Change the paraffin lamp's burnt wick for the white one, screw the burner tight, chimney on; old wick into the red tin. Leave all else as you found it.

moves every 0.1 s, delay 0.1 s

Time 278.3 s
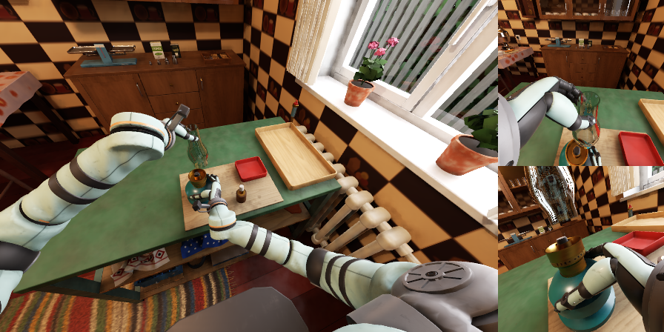C547 R463630341420540545545490589081t515487602i518589604m504594604e554624275 L466578353551570551571500429031t513483604i518439605m503441605e405579272

Rt488510502 L512531542e526501514
Rt488511502m495483502 L509538536501501500500
Rt488512502m495482502 L507544529
Rt488513502 L505546520501501499500
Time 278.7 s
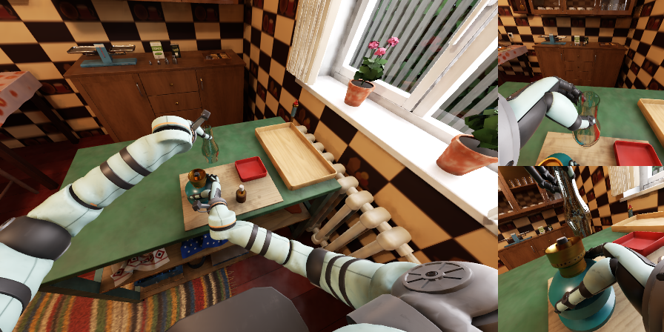C548 R463630341420540545545490589081t514487602i518589604m504593604e554624275 L470591367551570550570500428031t512483604i518439605m503441605e412579275

Rt488513502m496481502 L502545513
Rt488514502m496480502 L500536507e510510499
Rt488515502 L499524503
Rm496479502 L498514501
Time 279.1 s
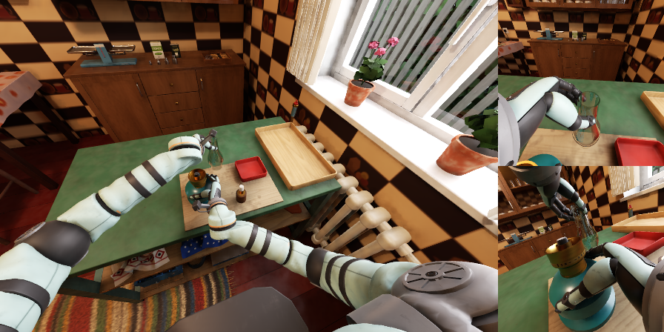C548 R463630341420540545545490589081t514487602i518589604m504593604e554625275 L472607371552569550569500428031t512483604i518439605m503441605e418585275

Rt487516502m496478502
Rt487517502 L499503501
Rt487518502m496477502
Rm496476502
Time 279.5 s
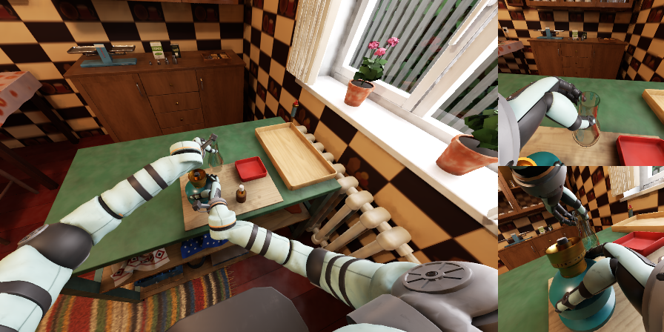C548 R463630341420540545545490589081t514487602i518589604m503593604e554624275 L472609371552569550569500428031t512483604i518439605m503441605e418586274

Rt487519502
Rt487520503m497475502
Rm497474502
Rt487519502 L499501502
Rt487520502m497473501
hold
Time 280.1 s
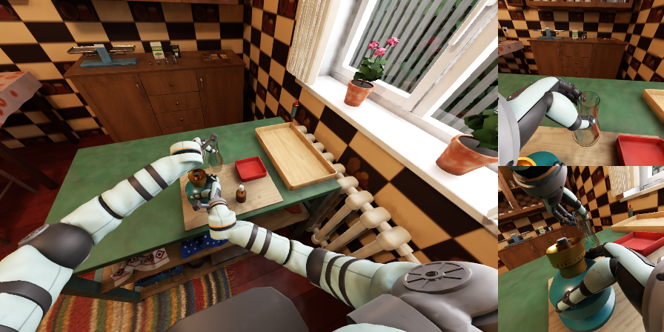C547 R463630341420540545545490589081t513488603i518589604m503593605e554624275 L472609371552569550569500428031t512483604i518439605m503441605e418586275

Rt487520502m497472501
hold
Rt486520502m497471501
L498504501499500500500
Rm497470500 L497508500499500501500
Rt486520502 L497511500
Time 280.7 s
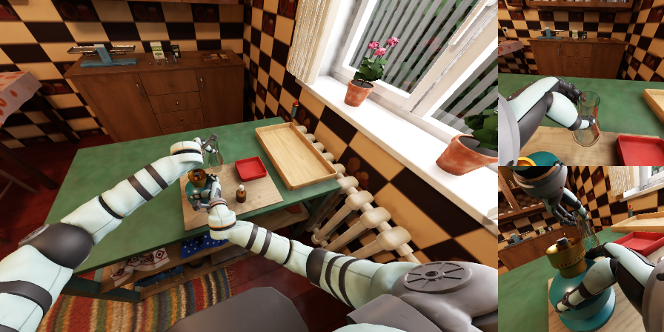C547 R463630341420540545545490589081t513487602i518589604m503592605e554624275 L472610371552570550569500428031t512483604i518439605m503441605e418586274

Rt486519502m497470500 L498511501
Rm498469500 L498509501t501492499i500506499m500503499
Rt485519502 Lt500499500i500501500m500501500
Lt500501500i500499500m500499500
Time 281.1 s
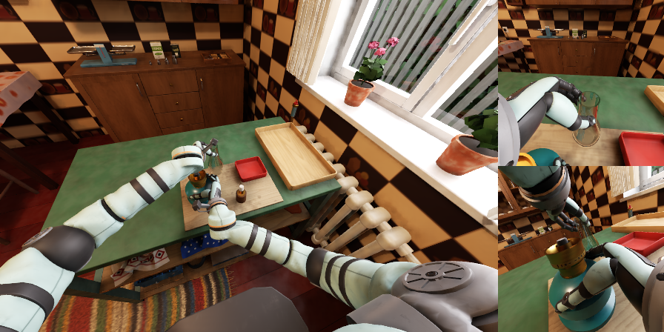C548 R463630341420540545545490589081t513487602i518589604m503592605e554624275 L471614371551570550569500428031t513484604i518439605m503441605e418588274

Rt485519502m498469499 L499502502t499501500i500498500m500498500
Rm498468499 Lt499502500i500498500m500497500
Lt499503500i500497500m500497500
Lt500508500i500492500m500491500
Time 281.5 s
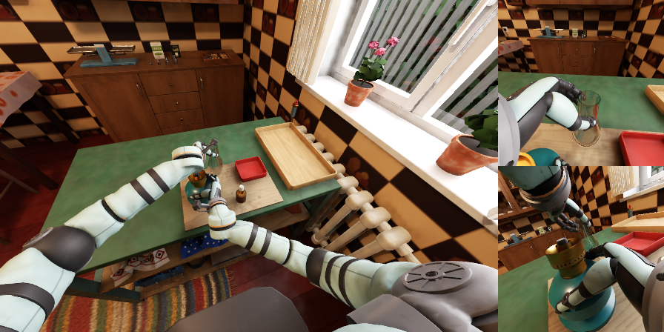C548 R463630341420540545545490589081t513486602i518589604m504591605e554624275 L472614371551570550569500428036t513486605i518436606m503438605e418588274

Lt500512500i500488500m500486500
Rt484519502m497468499 Lt500515500i500485500m500483500
hold
Rm498467498
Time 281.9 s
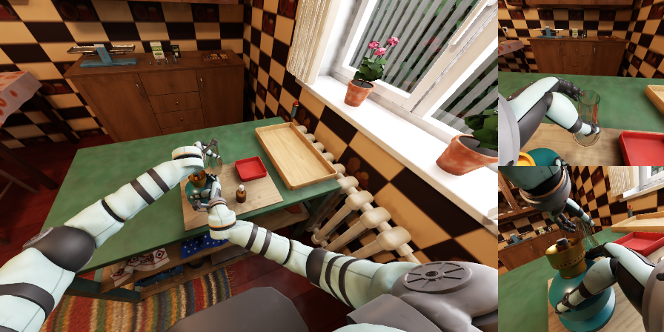C548 R463630341420540545545490589081t513486602i518589604m503591605e554624275 L472614371551570550569500428065t512499605i518422606m503422606e418588274

L498501501t500501500i500499500m500499500
Rt485520502 L495495498
L492488495
Rm498467498 L489481492e488494499
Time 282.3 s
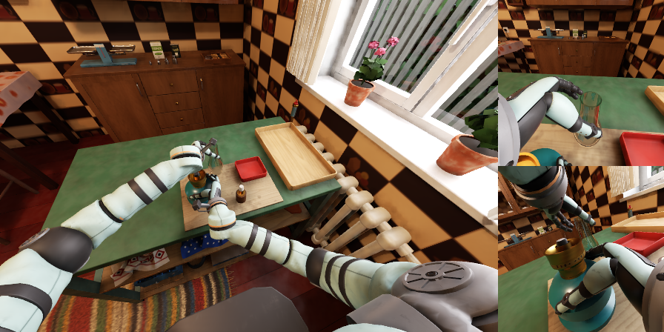C548 R463630341420540545545490589081t513486602i518589604m503591605e554624275 L470611369551570550569500428070t512502605i518419606m503419606e416588273

L486478490499501501500e485491498
L487480488498504504500e484490497
L489485487498508506500
L493494488497511509500
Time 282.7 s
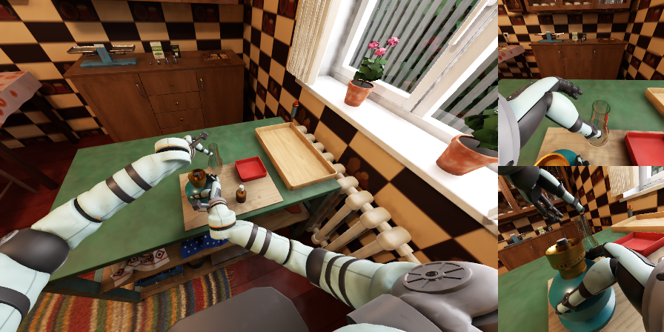C548 R463630341420540545545490589081t513486602i518589604m503591605e554624275 L465602363550574546565503424070t512502605i518419606m503419606e408584271

Rm498466498 L496501490496512511500
L497503491495513511500
Rt486520502 L497504491495513511500
L497504491496513511500
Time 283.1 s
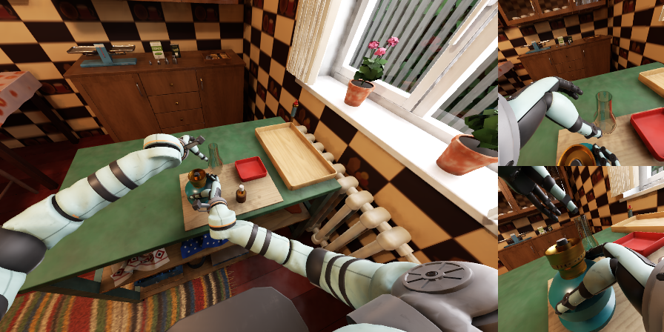C548 R463630341420540545545490589081t513486602i518589604m503590605e554624275 L464603358544584532548508413070t512502605i518419606m503419606e403579270

L498504491496513511500
Rt486520503 L498504491496513511500
L498504491495513511500
L498504491495512511500
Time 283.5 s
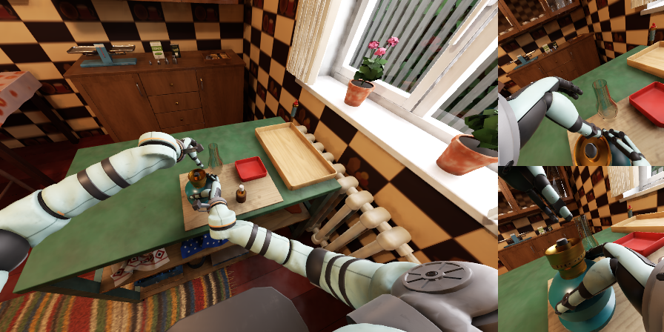C548 R463630341420540545545490589081t513486602i518589604m503590605e554624275 L464605353533592519529510405070t512502605i518419606m503419606e401575270

Rt486520503m498466498 L498504491496512511500
L498504491496513511500e499486504
Rt486521503 L498503491495513510500
L498504490495513511500
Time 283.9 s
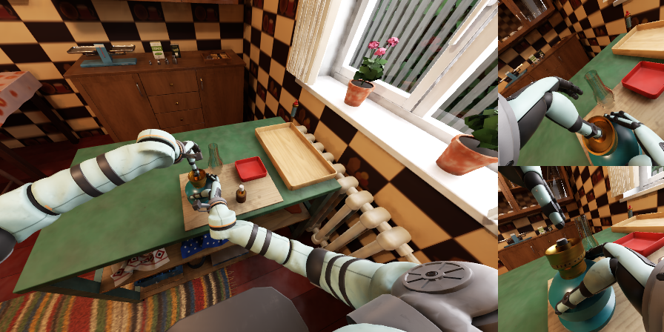C548 R463630341420540545545490589081t513486602i518589604m503590605e554624275 L463606349521597510511508401070t512502605i518419606m503419606e399571271

Rt486522503 L498504491496513511500
L498505492496512510500
Rt486523503 L498504492496510509500
L498503494497508507500
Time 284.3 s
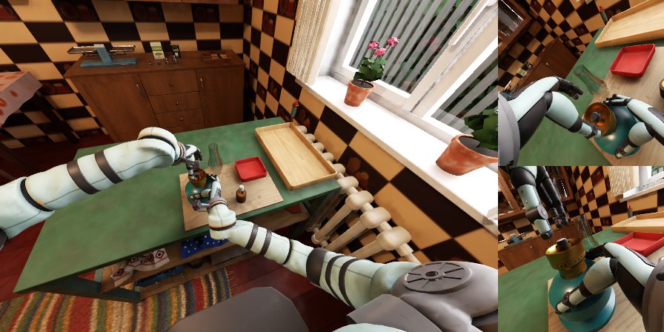C547 R463630341420540545545490589081t513486602i518589604m503591605e554624275 L463607344506600502492503400070t512502605i518419606m503419606e399567272

Rt486524503 L498502497498505504500
L498502499499502502500
L499501501499501501500
Rt486525503 L499501502
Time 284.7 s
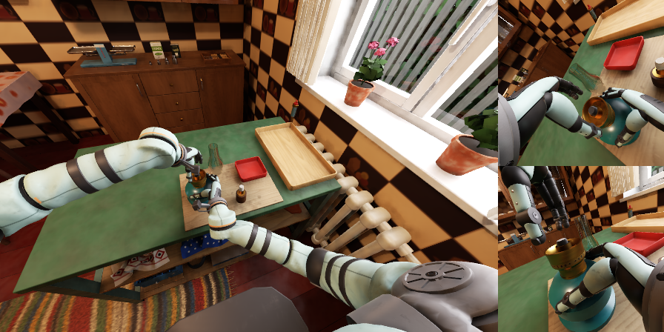C547 R463630341420540545545490589081t513486602i518589604m503591605e554624275 L462608342500600500485500401070t512502605i518419606m503419606e399566272

L498501502500500500500
Rt486526503
hold
L499503501
Rt486527503 L499510501
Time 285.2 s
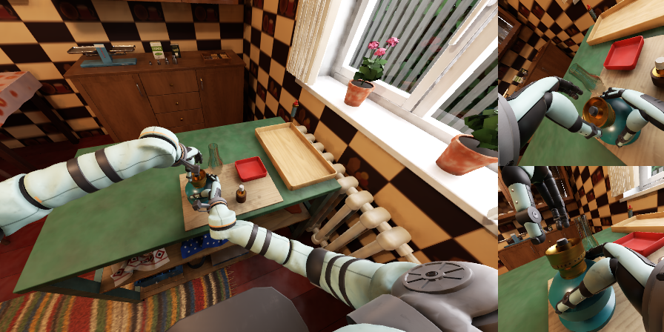C547 R463630341420540545545490589081t513486602i518589604m503591605e554624275 L462608342500600500485500401070t512502605i518419606m503419606e399566272

L499517501t501499500m500502500
L499521501t500496500i500503500m500504500
Rt486528503 L499520501m500504500
L499513501t500497500i500503500m500505500
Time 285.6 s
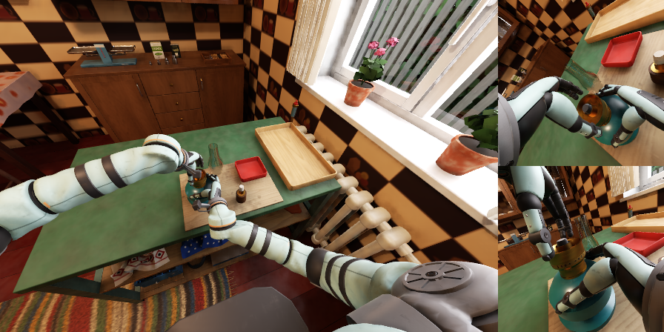C547 R463630341420540545545490589081t513486602i518589604m503591605e554624275 L463615342500600500485500401066t513500605i518421606m503422606e400570272

Rt486529503 Lt500497500i500503500m500505500
L498502501500501499500t500497500m500505500
Rt486529503 Lt500497500i500503500m500505500
Rt486530503 Lt500497500i500503500m500500499
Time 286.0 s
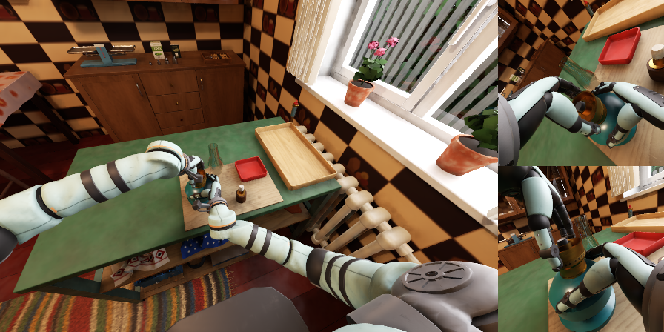C547 R463630341420540545545490589081t513487602i518589604m503591605e554624275 L463617342500600500484500401059t513497605i518424606m503426606e400571271

Lt500497500
Lt500497500i500498500
Rt486531503 Lt500497500
Lt500497500
Rt486531502 L499501502t500497500i500498500
Rt486532502 Lt500500499i500499500
Lt501492499i500505500m501503500
Lt501484498i499511500m501506500
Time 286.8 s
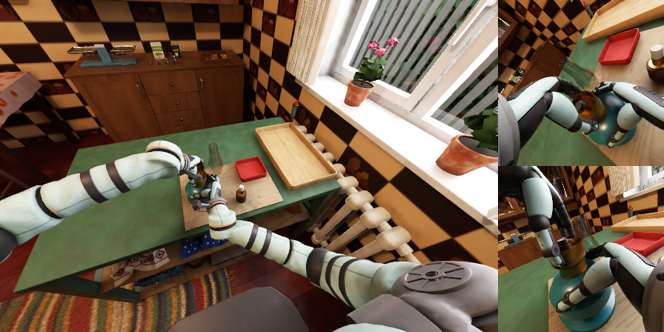C547 R463630341420540545545490589081t513488603i518589604m503592605e554624275 L463617342500600500484500401056t512492604i518423606m503425605e400571271

Rt486532502 Lt501480498i499513500m500508500
hold
L498501502500495500500t502479497i500512499m500509499
L498501502500489500500
L498501502500482500500
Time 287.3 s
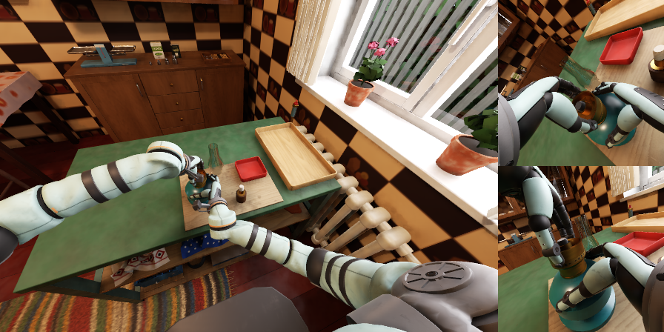C547 R463630341420540545545490589081t513488603i518589604m503592605e554624275 L463617342500600500489500401051t511490604i518427606m503427605e400571272

L498501502500475500500
Rt485531502 L499501502499467500500
L499501502499460500500t506479497
L499501502500456501500e536493520
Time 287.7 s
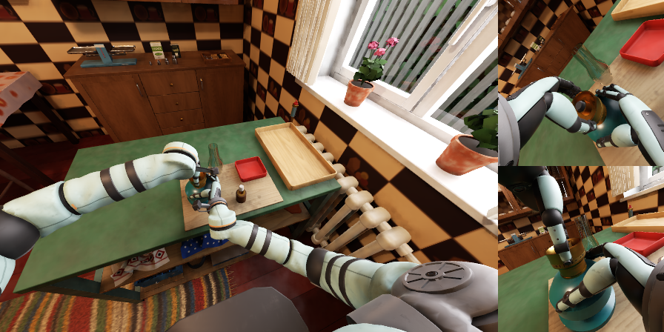C547 R463630341420540545545490589081t513488603i518589604m503591605e554624275 L463617342501600500538499408051t512490605i519427605m503427605e408572277

L499501502500455501500t504482497i498510500m500507499
L499501502500455501500t500492499i500504500m500503500
L499501502499457501500t497500500i501500500m500499500
L499501502499471500500t497501500i501499500m500498500
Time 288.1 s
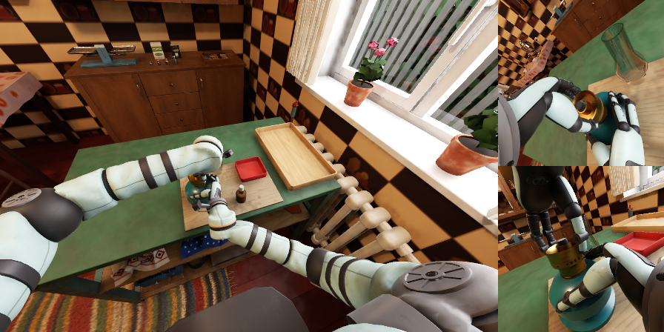C547 R463630341420540545545490589081t513487603i518589604m503591605e554624275 L463617342500600500587500451053t513492604i519426605m503427605e424568283

L498501502500490500500t498501500i500498500m500498500
L497501501500517500500t500501500i500498500m500497500
Rt485531502 L497502501500541500500t500504500i500496500m500495500
L498502501500552499500t501509500i499495500m500495500e462509485
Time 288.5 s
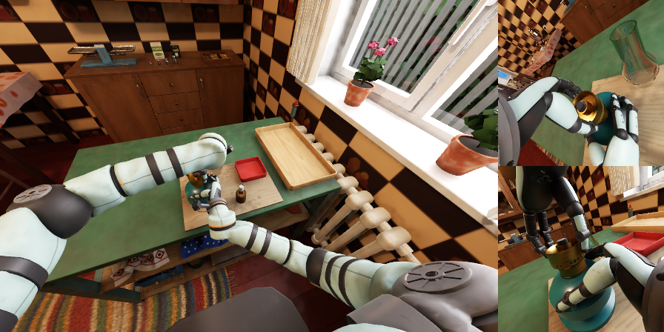C547 R463630341420540545545490589081t513487603i518589604m503591605e553624275 L462617342500600500582500443057t511494604i519424605m503424605e423569283

L498502502500555499500t501507500i499497500m500498500
L499502502500556499500t501504500
Rt484531502 L499501502500556499500i499501500
L498501501500556499500
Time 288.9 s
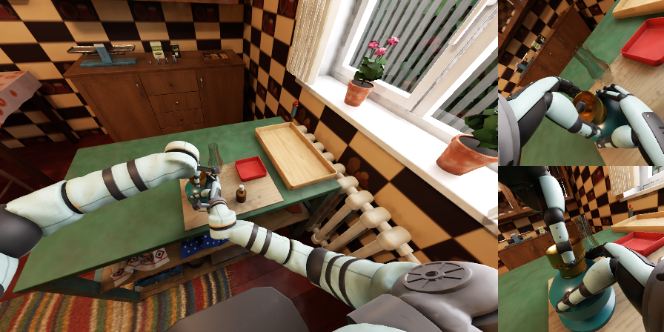C548 R463630341420540545545490589081t513488603i518589604m503591605e554624275 L463617342499600499504499400068t512501605i518420606m503421605e403572273

L498501501500556498500
L498501502500556498500
L498500503500556498500
L498500503500556498500
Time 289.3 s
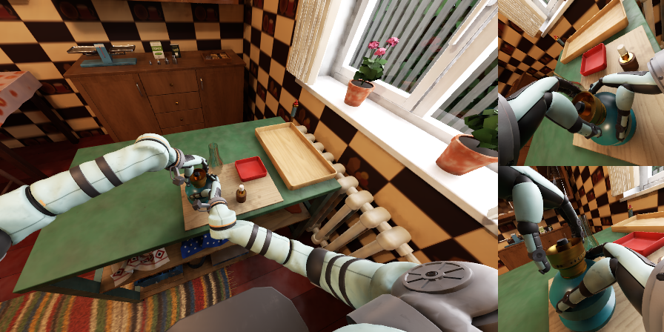C547 R463630341420540545545490589081t512488603i518589604m503591605e554624275 L463617342499600499428498431067t512501605i517421605m503421605e399571271

L499501503500556498500t500499500i500501500m500502500
Rt485532502 L499501503500555498500t500496500i500504500m500505500
Rm499464498 L499500502500554499500
L500500502500537499500t500496500i500504500m501505500
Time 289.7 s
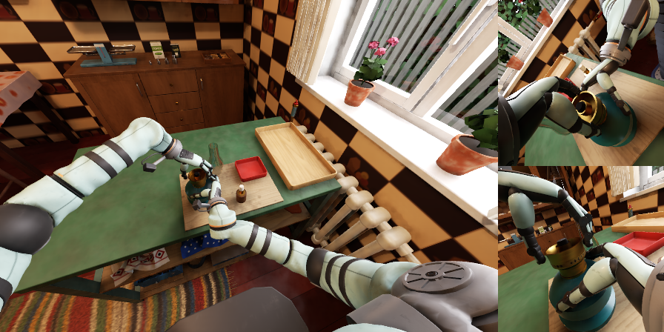C548 R463630341420540545545490589081t513488603i518589604m503591605e554624275 L462617342500600500400500496062t512499605i517423605m503424605e409573276

Lt500496500i500504500m501505500
Rt485533502 L498501502500484500500t500496500i500504500m500505500
L497502502500459501500t500501500i500504500m500505500
L498502501500448500500t501500500i500499500m500501500
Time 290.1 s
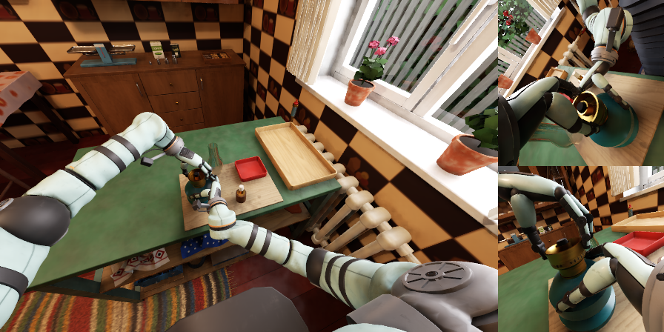C548 R463630341420540545545490589081t513488603i518589604m504591605e553624274 L462616342500600500400500499055t512495605i518428605m504429605e414571279

L498501501500445500500t501493500i500504500m500502500
Rt485534502 L498501501500444499500t501484499i500509499m500505499
L499502501500444499500t501478498i500514499m500508499
L499501501501445499500t501480498m500509498
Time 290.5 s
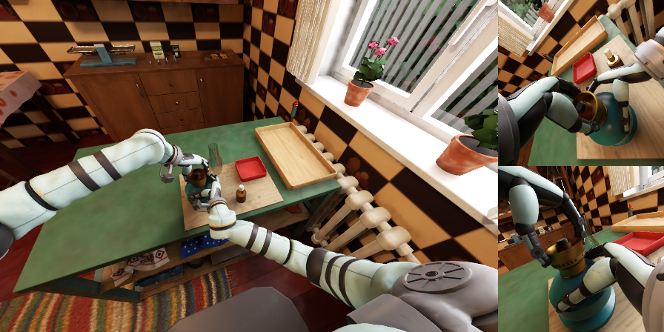C548 R463630341420540545545490589081t513488603i518589604m504591605e554625275 L463616342499600499441498419052t513493605i518428605m504428605e398569271

L499501501501445499500t501480497i499515498m500511498
L499501502501444499500
L498501502500444500500
L498501501500444501500i499515499
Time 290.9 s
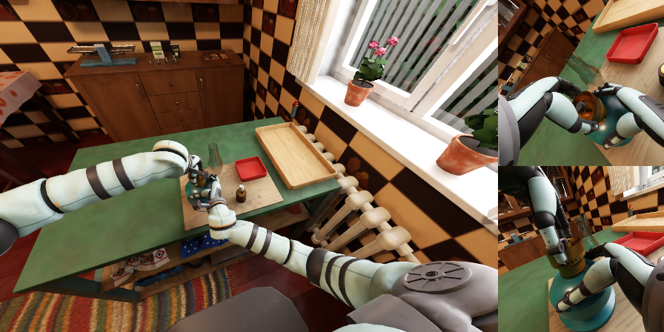C548 R463630341420540545545490589081t513488603i518589604m504591605e554625275 L463616342501600499520499402051t513493604i518429605m503429605e405568276

L499501501500444501500t501483498i499513499m500509499
L499501501500445501500t500493500i500505500m500503500
R499508501 L499501501500446501500t499500500i500499500m500499500e551484520
L499500501500463502500t499501500m500499500
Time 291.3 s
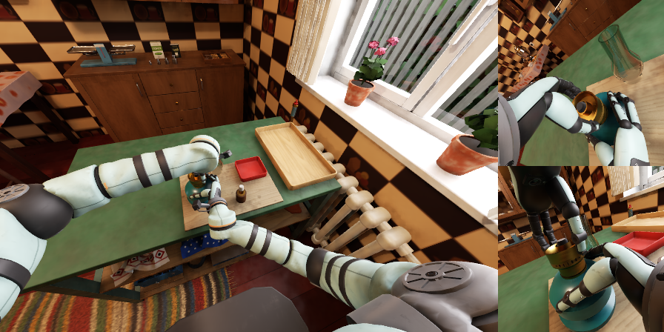C548 R463630341420540545545490589081t513488603i518589604m504591605e554625275 L462617342501600500586499449053t514494604i518428605m503428605e422565284

Rm498464498 L499500502500487501500t499501500i500498500m500498500
L498501502500516500500t500502500i500498500m500498500
L498502501500541500500t500505500i500496500m500496500
L498502501500552499500t500506500i500495500m500494500
